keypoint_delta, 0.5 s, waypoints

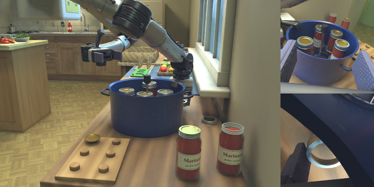R 171 335 1027, 1 100 0, -98 1 20, 57. L -126 149 1067, 67 0 -74, -74 -1 -67, 86. Base. Camera 378, 0 28 96, 100 0 0

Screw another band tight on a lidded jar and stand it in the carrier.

R500376480489502509506500491 L501500500 B500500500
